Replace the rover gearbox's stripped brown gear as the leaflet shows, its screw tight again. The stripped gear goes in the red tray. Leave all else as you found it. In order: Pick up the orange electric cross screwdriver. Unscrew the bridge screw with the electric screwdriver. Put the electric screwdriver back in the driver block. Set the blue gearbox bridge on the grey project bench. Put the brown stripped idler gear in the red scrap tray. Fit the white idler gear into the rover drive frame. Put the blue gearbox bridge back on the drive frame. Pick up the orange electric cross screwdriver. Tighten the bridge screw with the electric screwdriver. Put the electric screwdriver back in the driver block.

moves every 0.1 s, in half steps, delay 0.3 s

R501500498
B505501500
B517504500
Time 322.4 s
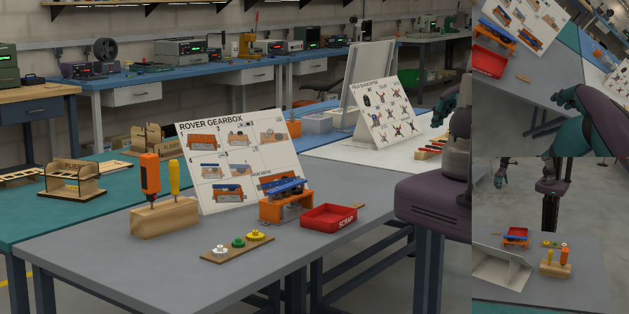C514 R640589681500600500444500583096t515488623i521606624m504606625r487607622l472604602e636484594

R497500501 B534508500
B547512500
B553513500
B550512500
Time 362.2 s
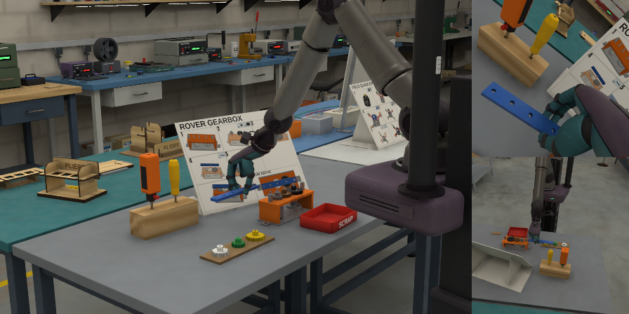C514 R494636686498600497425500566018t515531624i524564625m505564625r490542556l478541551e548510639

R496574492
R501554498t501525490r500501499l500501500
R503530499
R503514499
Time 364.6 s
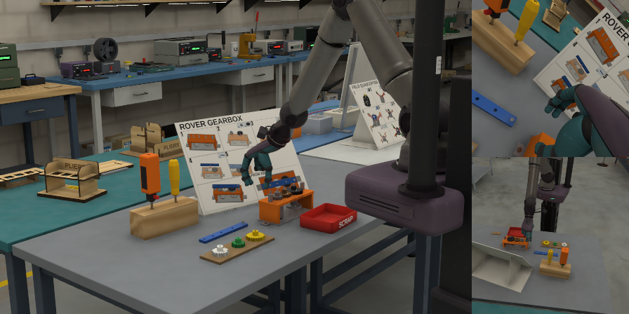C514 R513628699499600499425500566047t515516624i524577625m506578625r490540565l478540559e575503651

R552510535
R530518519
hold
hold
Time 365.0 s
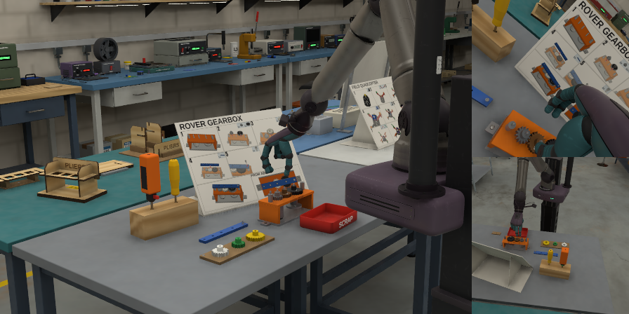C514 R527624709500600500425500566047t515516624i524577625m506578625r490540566l479539560e593504658

hold
hold
hold
R501518498t500505500i500495500m500490500
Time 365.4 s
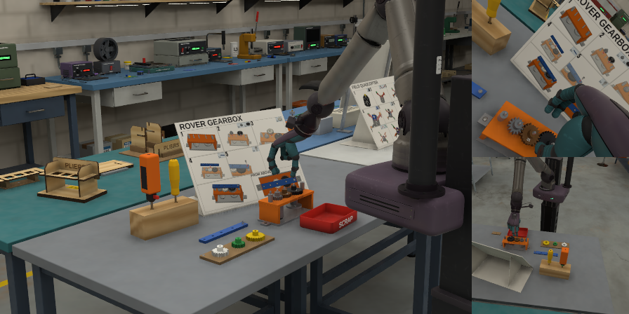C514 R529626711500600500425500566047t515516624i524577625m506578625r490540566l479539560e594506659

R500536500
R500552500i500495500m500495500
R502556501t500503500i500495500m500498500
R503550499t500503500i500496500
R503540499t500503500i500497500
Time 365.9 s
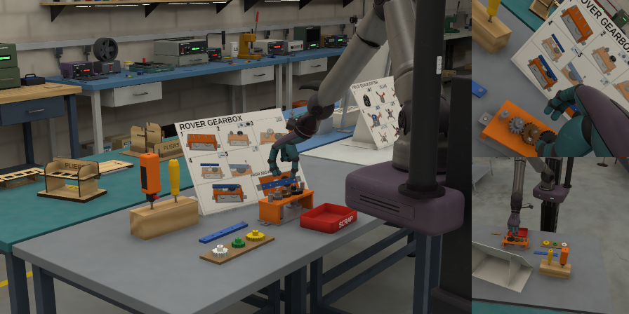C514 R529630711500600500425500566036t515520624i524573625m506569625r490540566l479539560e591507661

R503524499t500501500i500501500
Rt500506499i500497499m500496499r500501499l500500499
Rt500502500i500499500m500499500r500501500l501500500
Rt500506499i500496499m500497499r500500499l500500499
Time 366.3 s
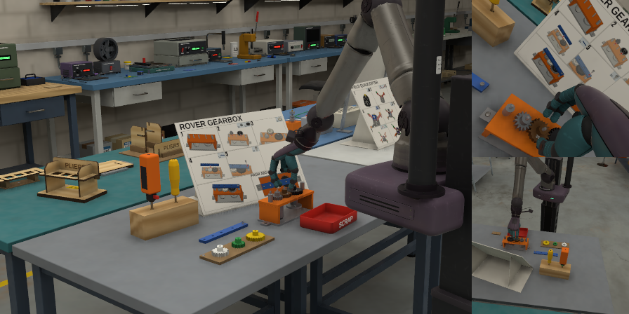C514 R529637711500600500425500566030t515523624i524568625m506568625r490540566l479539560e585511663

Rt500498501i500502501m500502501r500500501l500500501
Rt500499501i500501501
R501500498t500502501i500497501m500496501
R501502498t500505500i500494500
R501506498t500506500i500493500m500494500l500500499
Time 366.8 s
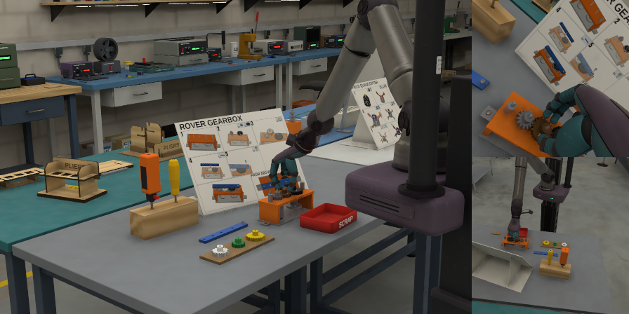C514 R529638711500600500425500566027t515526624i524568626m506567626r490540567l479539560e584511663

Rt500505500i500494500m500494500
Rt500504500i500494500m500494500
Ri500493500m500494500
Rt500500499i500493499m500498499
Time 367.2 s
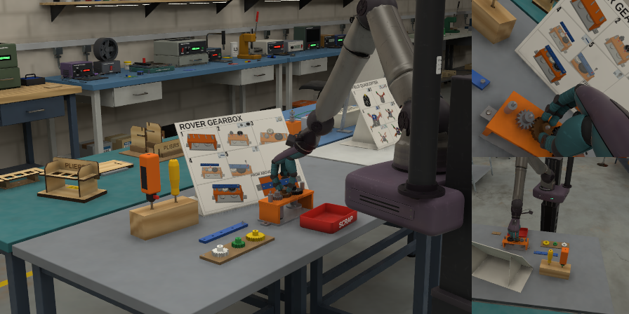C514 R529639711500600500425500566014t515532625i524560626m506560626r490540567l478539560e583511663

Rt500505499i499497499m500497499r500500499
Rt501513496i499496498m499495497r500500497l501500498
R503496497t502516496i498496498m499494497
R503492499t502514496i499495498r500500497l501500497
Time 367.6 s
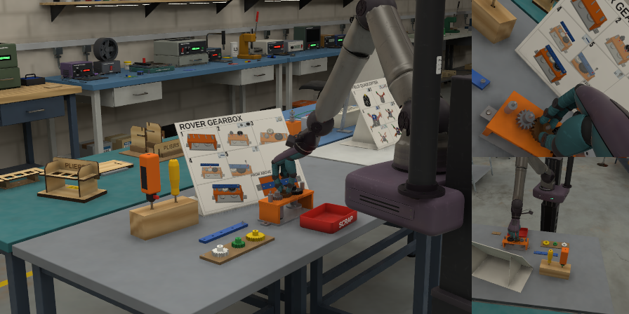C514 R529639711500600500425500566010t515531625i524555626m507557626r490540566l478539559e583511663

R503484499t501513496i499494497m500493497r500500497
R501478498i499492497r500500497l500500498
R501472498r500500497l500500498
R501468498
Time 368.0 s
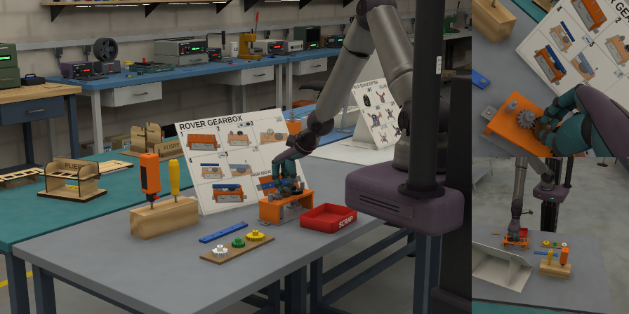C514 R529638711500600500425500566007t516534624i524556625m506557626r490540562l479539556e584511663

R503464499t500514496i498494498m500492497r500500497l500501498
R503460497l500501498
R511456493r500501498l500501498
R524456485t500515495m499492496r500501498l500501498
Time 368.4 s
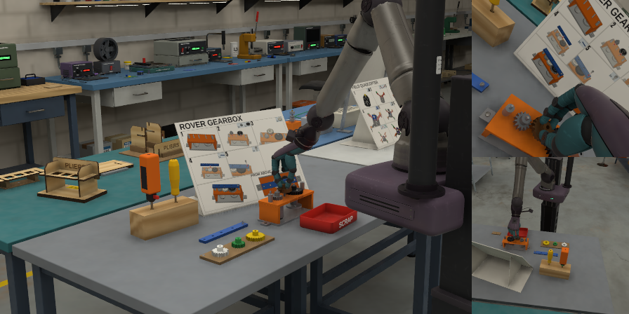C514 R529634711500600500425500566007t516534624i525555625m506556626r490540559l479540554e587509661

R554476472i498493497
R583502456r499501499l500501499e526474473
R607528441e511476474
R618540433r500502499e505482480
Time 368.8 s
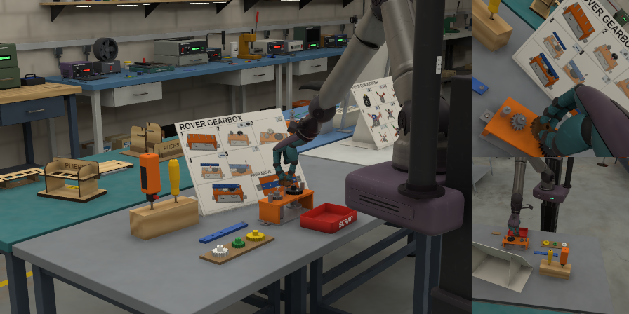C514 R532628709500600500425500566006t516534624i524556625m506556626r490541557l478541551e594505658

R616544432e508490490
R606544439e511500499
R581546456e504512512
R553544469e497520522
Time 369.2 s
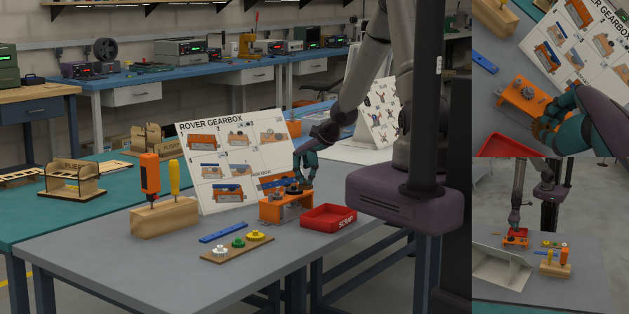C514 R551634699500600500425499566006t516535624i524556625m506556626r490543556l478542551e595502655

R529534484e493518521
Re493512514
R506508496
hold
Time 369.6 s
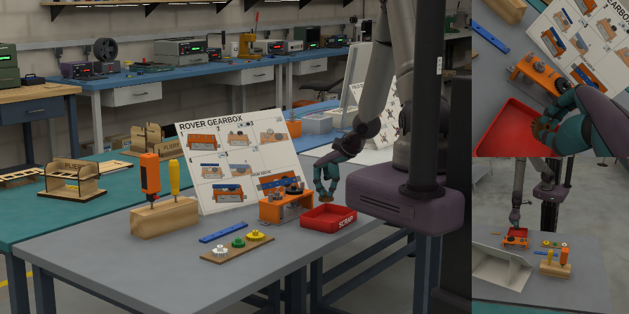C514 R559640695499600500425500566006t516535624i524556625m506556626r490543556l478542551e596504657

hold
hold
R502520494
R504542493
R504560493
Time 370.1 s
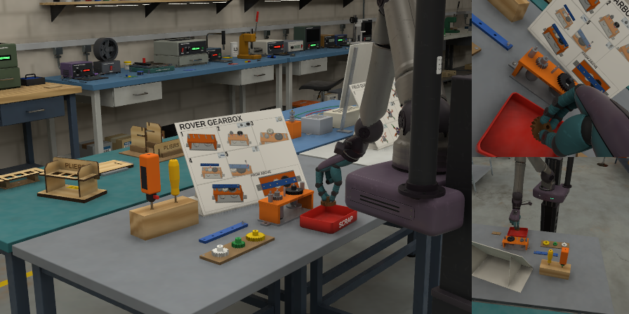C514 R559641694500600500425500566006t516535624i524556625m506556626r490543556l478542551e595505658

R502566494
R502556494
R501544496
R501526498
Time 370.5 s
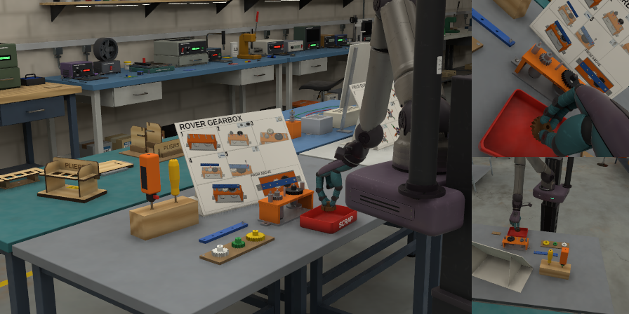C514 R560647694500600500425500566006t516535624i524556625m506556626r490543556l478542551e592510663

R503514499
hold
hold
hold
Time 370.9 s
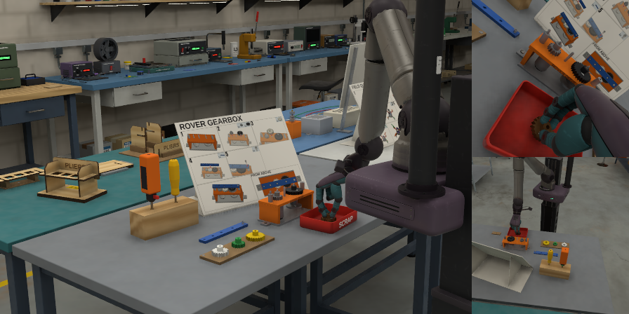C514 R560654693500600500425500566006t516535624i524556625m506556626r490543556l478542551e590515667

R501496498t499511496i499495498m500494497
R501492498t500504499i499498499m500498499
R501478498t500499500i500501500m500501500
R499460497t500497500i500503500m500503500
R494436494t500495500i500505500m500505500
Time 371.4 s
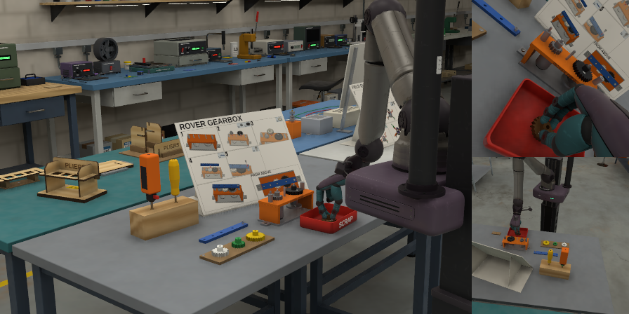C514 R560654693500600500425500566007t516534624i524556625m506556626r490543556l478542551e589515667

R482424483t500484499i500516499m500519499r500498504l500498504
R452434462t500484500i500519500m500519500r500499504l500499503
R422456437t499489500r500498507l501498506
R394476419m500504500l501500503
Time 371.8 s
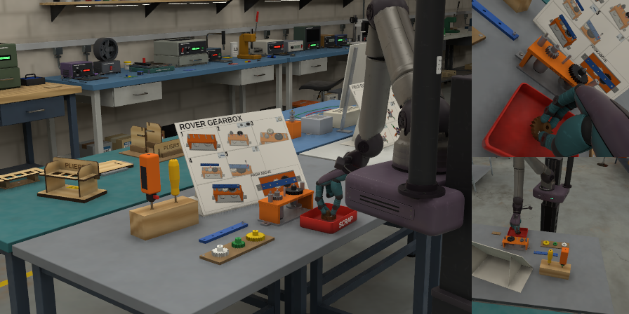C514 R559648693500600500425500566016t516530624i524561625m506561626r490543556l478542551e591509662

R384488412r500500503l500500503
R381490409r500500502l500500502
R381490409r500500502
R379490408
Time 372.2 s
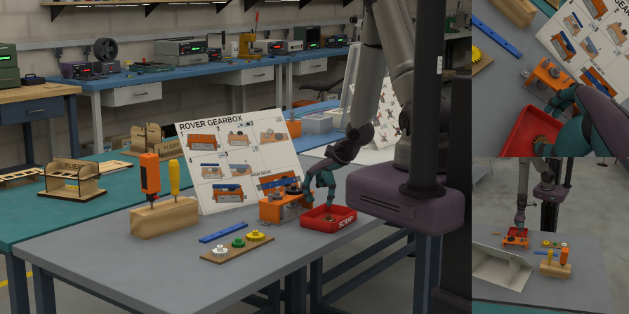C514 R547641685500600500425500566047t515516624i524578625m506578626r490540563l479540557e579503653

R382492407r500500501l500500501
R380492406
R381492409
R379490408
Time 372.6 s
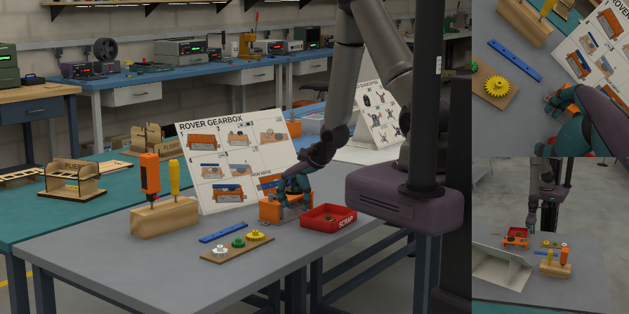C514 R529639671500600500425500566047t515516624i524578625m506577625r490540565l478540559e562502642

R381490409
R380490406
R383492409
R388492413
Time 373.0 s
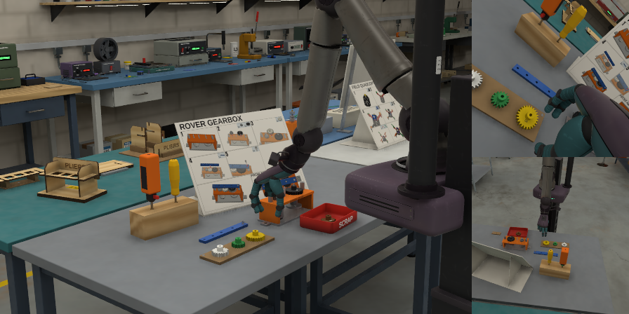C514 R510638657500600500425500566047t515516624i524578625m506577625r490540566l478540559e549502626

R400494421
R422506437500500500500
R447520457
R472522476
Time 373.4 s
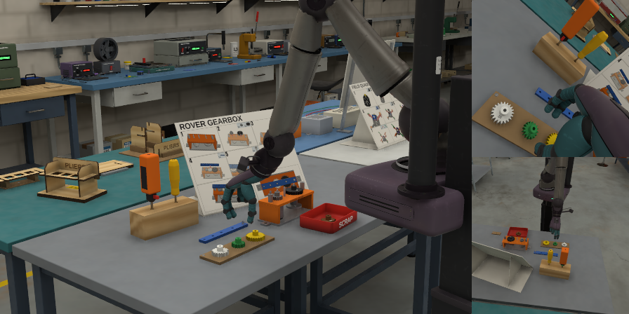C514 R492638644500600500425500566047t515516624i524578625m506577625r490540566l478540559e540504607

hold
hold
hold
hold
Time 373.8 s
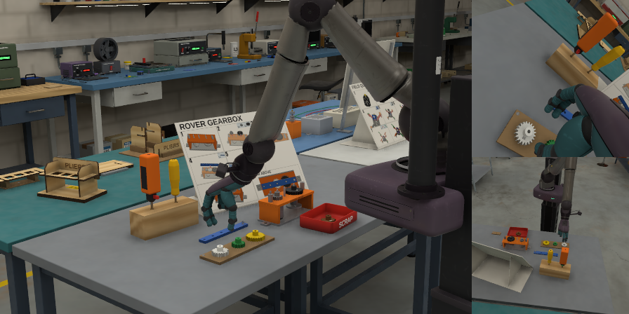C514 R483640637500600500425500566047t515516624i524578625m506577625r490540566l478540559e535508599

hold
hold
hold
R504498501
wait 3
R503516499t500505500i499494500m500495500
R503536497i499490500
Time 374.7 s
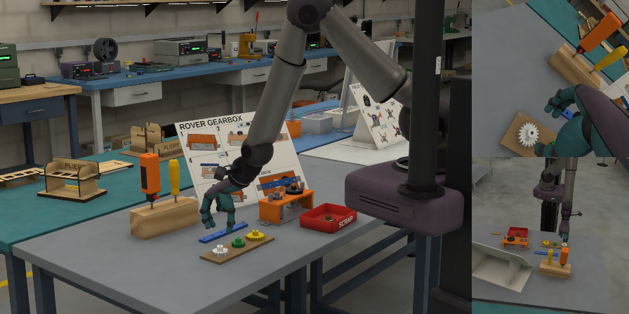C514 R483640637500600500425500566047t515516624i524578625m506577625r490540566l478540559e535508600

R503552497t500505500i500495500m500495500
R501556496t500504500i500496500m500495500
R501548496t500504500m500496500
R503540497t500504500i500498500m500497500
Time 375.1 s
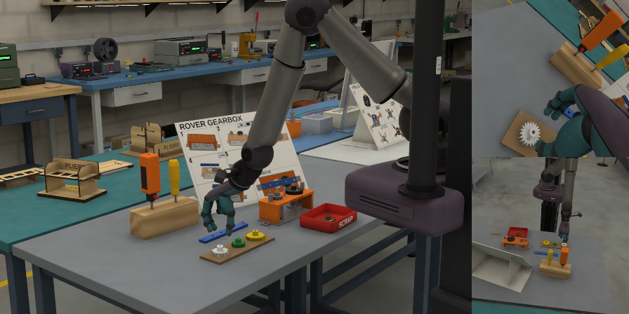C514 R483645637500600500425500566036t515520624i524570625m506573625r490540566l478540559e532511601

Rt500505499i500498500m500498499
R503512499t500501500i500501500m500499500
Rt500501500i500500501
Ri500500501
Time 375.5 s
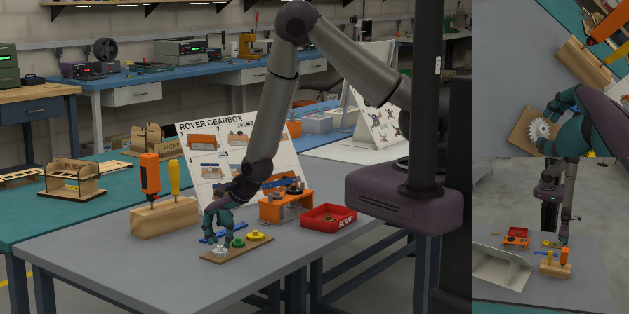C514 R483651636500600500425500566028t515525624i524568625m506568625r490540566l478540559e528516604

Ri500499500
hold
Rt500505500i500493499m500495500
R504502499i500494500
R504504499t500505500i500495500m500495500
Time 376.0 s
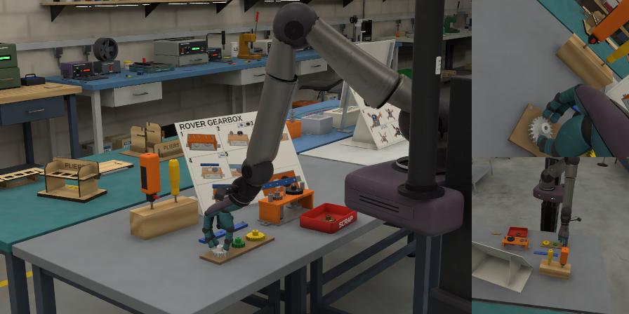C514 R482652636500600500425500566026t515526624i524567626m506568625r490540566l478540559e528517604

Rt500504500i500495500m500495500
R502502501t500504500i500494500m500495500
Rt500504500i500494500m500495500
Rt500499500i500499500m500495500
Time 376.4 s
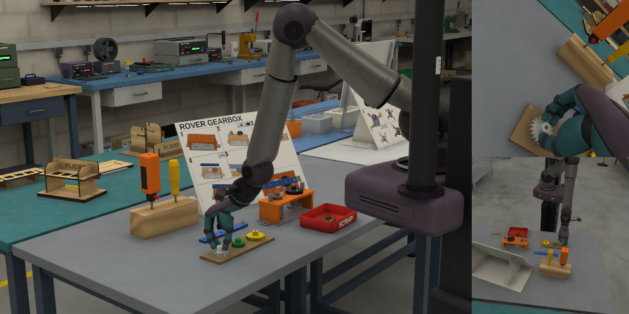C514 R483653636500600500425500566014t515532624i524561626m506561626r490540566l478540559e528517605

Rm500494500
Rt500505499i499496499m500499499
R503496499t501513497i499493498m500498498r500500498l501500499
R503492499t501516495i499492497m500497497r500500497l501500497
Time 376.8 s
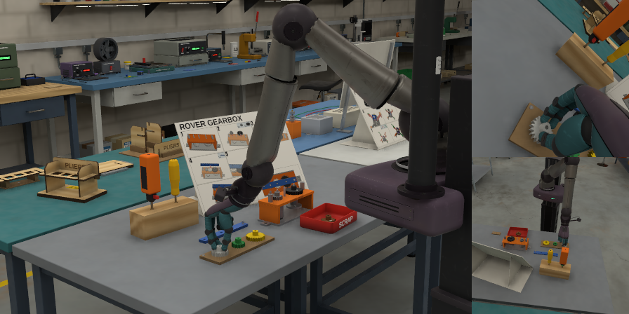C514 R482653636500600500425500566011t515531625i524558626m506555626r490540566l478540559e527517605

R503484499m500495497
R503478499t502513496i498491497r500500497l501500498
R503472499t503512497r500500497l500500498
R504468499i497490497l500500498
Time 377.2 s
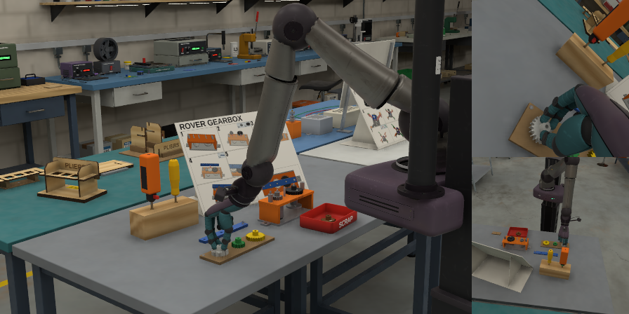C514 R483652636500600500425500566006t514535624i525557626m506556625r490540563l479540557e528517604

R504464499r500500497l500500498
R504460501
R506452506t504514495r499501497l500501498
R512442515l500501498
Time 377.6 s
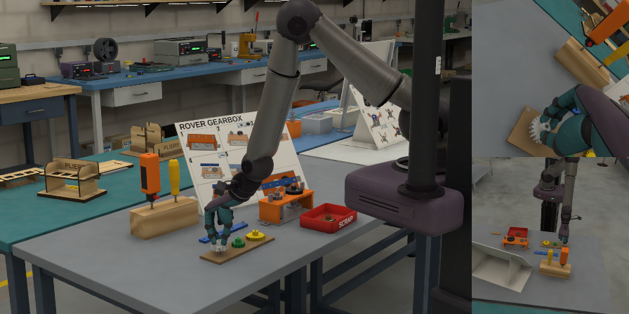C514 R483648636500600500425500566007t514534624i524557626m506556625r491540560l479540554e530513603

R528442541l500501498
R544444568i498489496m499495498r500501499
R561450593t503514496l500501499
R569450608t503515495r500502499
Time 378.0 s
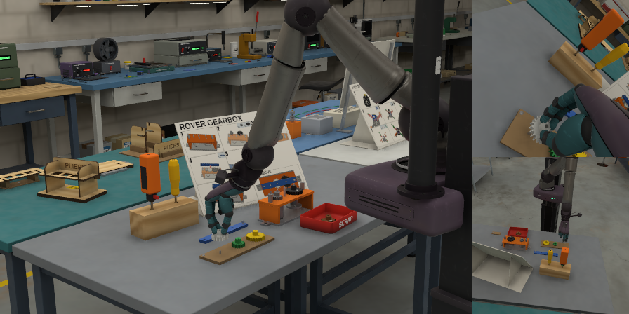C514 R484640638500600500425500566007t515535624i524557626m506556625r490541557l478541552e535508601

R575452614i497488495
R577454620t504515495
R579458620
R579464622t504513496i497491496m500497499
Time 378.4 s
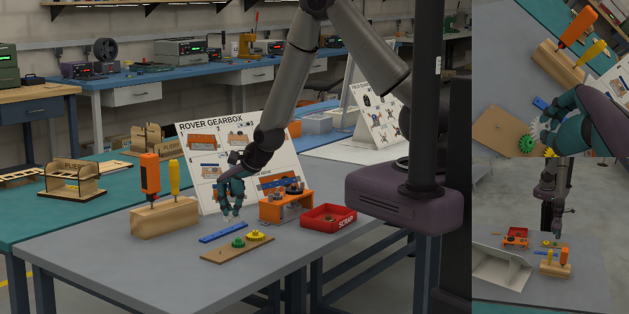C514 R493633653500600500425500566005t514535624i525557626m505555624r490543556l478542551e546501616

R581470623t504512497i497491497
R580476625
R582482625
R582488625
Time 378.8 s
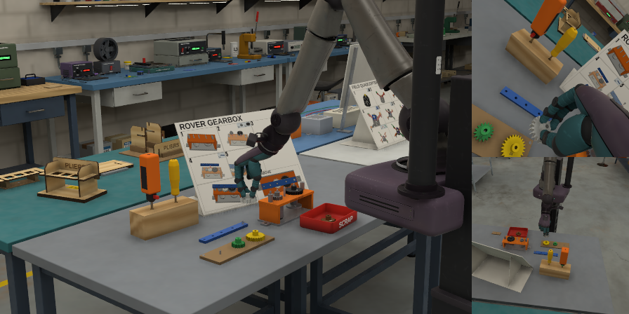C514 R505627672500600500425500566006t514535624i525556626m505555625r490543556l478542551e560497631

R582492625
R580496625
R576498617
R568502604
